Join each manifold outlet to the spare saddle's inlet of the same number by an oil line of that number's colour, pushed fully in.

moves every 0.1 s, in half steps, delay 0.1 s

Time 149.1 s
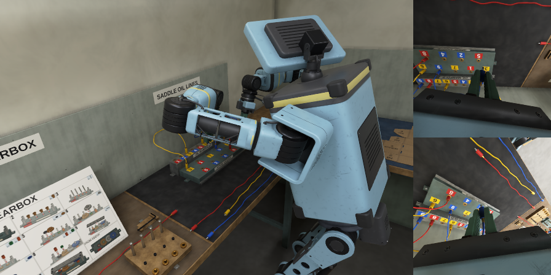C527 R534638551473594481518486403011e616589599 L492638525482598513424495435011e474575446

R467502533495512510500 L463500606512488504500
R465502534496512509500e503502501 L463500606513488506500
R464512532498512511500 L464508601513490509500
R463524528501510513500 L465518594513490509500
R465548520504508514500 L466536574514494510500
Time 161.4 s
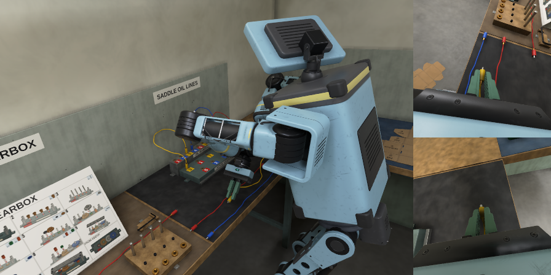C527 R580678561541571558581501442012e587598588 L511677467458570443419500559012e480594465

hold
R497498499499502503500 L501498502502498499500
R496494498500508504500 L502494506505496497500
R493486497499514510500e508484505 L502486515510492494500
R489478498497520514500 L501480521514488491500
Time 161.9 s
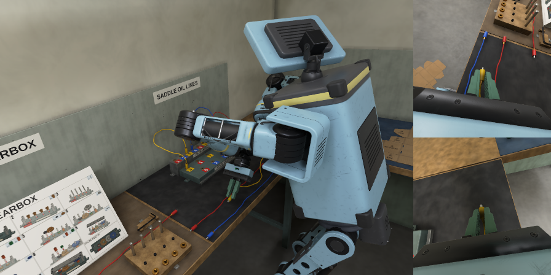C527 R579676560541572555578504437012e588596588 L511676468462574444417499556012e479592463

R486472497497524518500 L503476527516486492500
R483472496498528520500 L505472530518484491500
R481468496497530521500 L506470532520484490500
R481468496497532521500 L503470531521482489500
R482468495497530521500 L505470530521482489500
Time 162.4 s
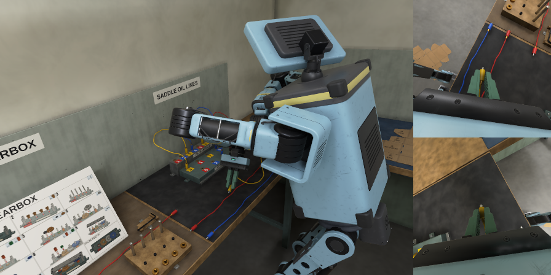C527 R575668559540581543557514419012e595591592 L512668476476585454410499543012e475586454

R482468495497530521500 L504470533520484490500
R481468496498530523500 L504470533519484488500
R482468497500530522500 L504470533519482488500
R481468496497530521500 L504468533520482490500
R481468496497530521500 L504468533521484489500
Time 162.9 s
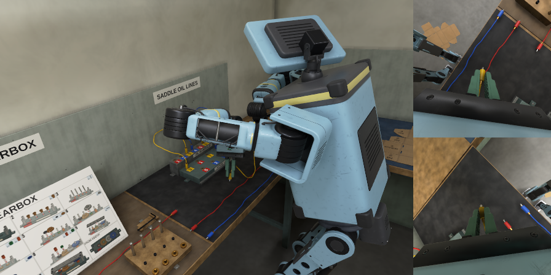C527 R570660558533589530529521407012e602586595 L513659485492594468404502529012e472582446

R481468496497530521500e523478507 L504468533521484489500e494484468
R481468496497530521500 L504470533520482490500
R478468495497530521500 L503468534520482490500
R479468497497530521500 L503468534520484487500
R479468497498530523500 L503468534521484489500
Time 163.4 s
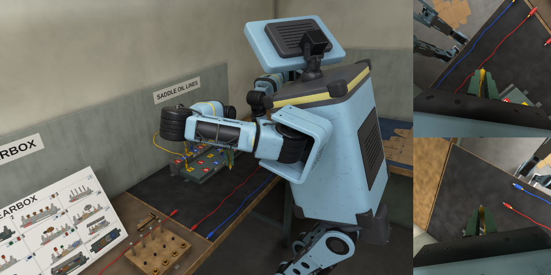C527 R565652557523595521500521402012e607582596 L514652493504599484401507516012e471579439

R479468497498530523500 L503468534520484490500
R477466498497530521500 L504466536520484490500
R475466502497530521500 L500466538521482489500
R464470506498530523500 L496470545521482489500
R452472514499528524500 L489472557521484492500
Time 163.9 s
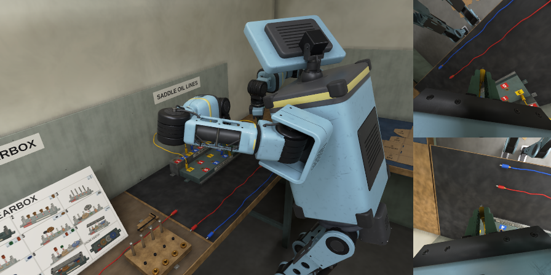C527 R557642557506599514466515407012e614578598 L515642504516598507401516501012e470579432

R431478530501526523500e495490496 L478478573520486494500e502498515
R414484543501524523500e482492495 L469482589521488496500e504500521
R403492549501518521500 L460490594521490499500e504506533
R403498552505514518500 L456496592517492501500e506510539
R402502555506512517500 L457498589515494502500e508510542
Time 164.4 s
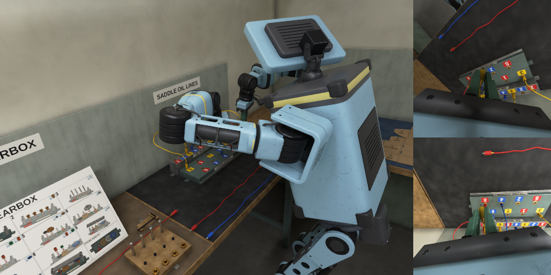C527 R535639568490598515446507416012e608578596 L506638527518595526402520494012e471580439

R402500555506510517500 L457494589517494504500
R402502555504510517500 L457500589515494505500
R402504555504510517500 L458502591514494503500
R407512552506508517500e452514481 L460514587515496505500
R417524548509508518500e458518482 L463528580517496508500
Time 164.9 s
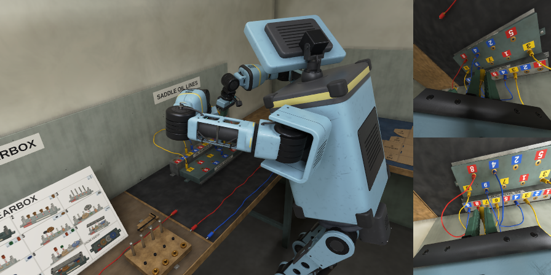C527 R509640583477595521437502422012e596582592 L495638550514591539402518492012e474585452

R435536539511506517500e468524487 L473546562515496509500
R453548530510502515500e479530492 L484562546512498511500
R469552522511500514500 L492570531510500512500
R479552516510500512500 L496568524512500511500e507528515
R483554513510500512500 L496570519512500511500e507528515
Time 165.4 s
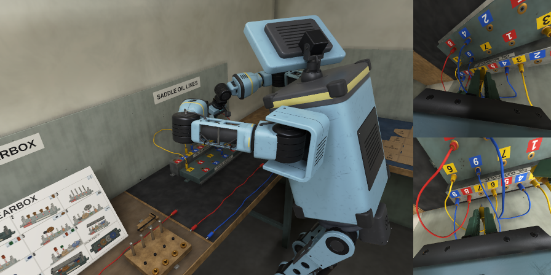C527 R497651590465589530435500424012e590589590 L490654563505587549401510492012e477593460

R484552515510500512500 L497568521510500512500
R484552515509500511500 L497568521509500511500
R485546514509500511500 L497562518509500511500
R488536510507500507500 L499548513505500508500
R492524505505500504500 L498530508503500505500
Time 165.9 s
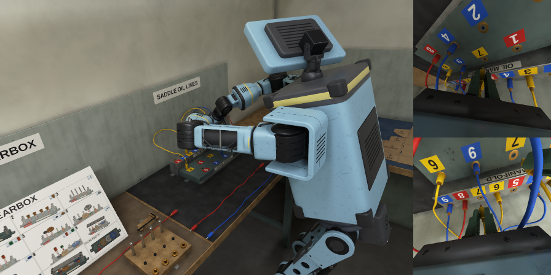C527 R493664594457582537434500424012e589597589 L490670568497583556400501493012e480602463

L498514504
R500504500501500502500 L500506500501500502500
hold
hold
hold
